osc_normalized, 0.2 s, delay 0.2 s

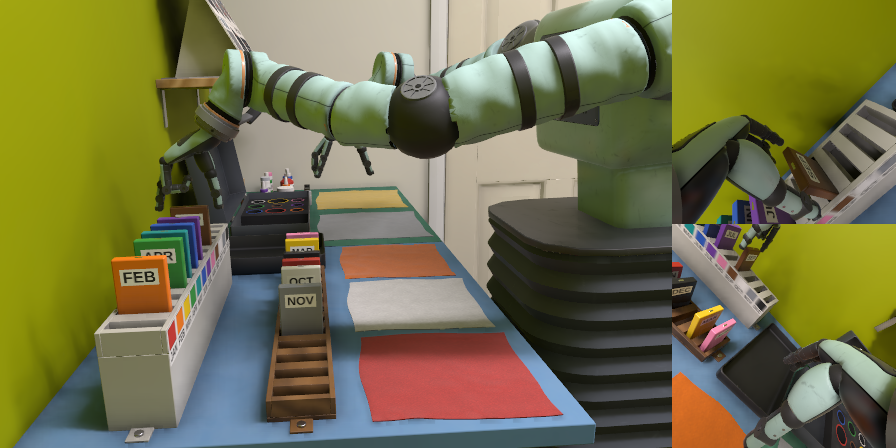R 415 -216 179, 0 0 -100, 100 0 0, 81, tips 13 -10 103, 18 89 104, 3 90 105. L 662 9 176, 0 1 -100, -100 1 0, 51, tips 13 4 105, 13 -83 105, 5 -36 62. Base. Camera 480 829 345, -4 -97 -25, -100 5 -3

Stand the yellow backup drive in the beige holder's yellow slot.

[0.000, 0.000, 0.000, 0.000, 0.000, 0.000, -1.00, 0.000, 0.000, 0.000, 0.000, 0.000, 0.000, 0.000, 0.000, 0.000, -0.192, -0.003, 0.061, 0.000, 0.000, 0.000, -0.26, 0.000, 0.000, 0.000, 0.000, 0.000, 0.000, 0.000, 0.000, 0.000, 0.000, 0.000, 0.000]
